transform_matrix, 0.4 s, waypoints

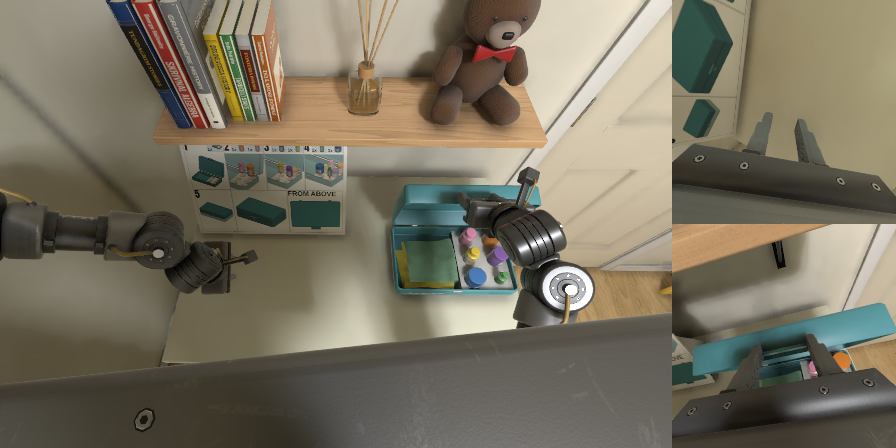R 475 -355 1044, 78 -10 -62, -13 -99 0, 60. L 435 221 886, 37 -4 -93, -93 7 -37, 32. Base. Head -6 60. Camera 115 -6 1620, 49 -5 -87, -10 -99 0
right matrix: 0.610 -0.129 0.782 0.475 -0.083 -0.992 -0.099 -0.355 0.788 -0.004 -0.616 1.044; gripper: 0.060
left matrix: -0.075 -0.927 0.368 0.435 -0.997 0.066 -0.038 0.221 0.011 -0.370 -0.929 0.886; gripper: 0.032
base: 0.000 0.000 0.000
head: -0.101 1.052

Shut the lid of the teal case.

right matrix: 0.761 -0.132 0.636 0.384 -0.102 -0.991 -0.083 -0.344 0.641 -0.002 -0.767 0.994; gripper: 0.056
left matrix: -0.075 -0.927 0.368 0.436 -0.997 0.066 -0.038 0.221 0.011 -0.370 -0.929 0.886
